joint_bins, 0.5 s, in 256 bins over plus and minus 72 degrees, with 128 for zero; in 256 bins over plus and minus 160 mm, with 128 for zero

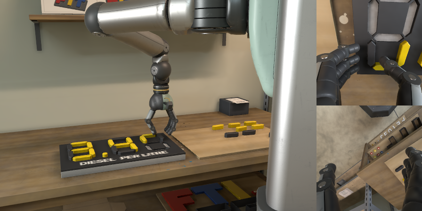R joints 128 36 -113 131 -70 24 93, 397 -144 277, 0 0 -100, 0 100 0, 126, tips 0 -75 145, 23 74 147, 0 74 147, -23 74 147. L joints 91 79 -110 108 -72 -6 61, 404 463 63, -1 0 -100, -54 84 1, 37, tips 0 28 145, 23 -26 147, 0 -26 146, -23 -27 146. Torso joints 785. Base. Camera -683 144 425, 93 28 -23, 29 -96 -1

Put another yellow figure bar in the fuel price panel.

128 128 128 128 128 128 128 255 128 128 128 128 128 128 128 128 128 128 128 128 134 105 125 123 128 133 111 81 128 126 128 128 128 128 128 129 128 128 130 128 127 128 128 128
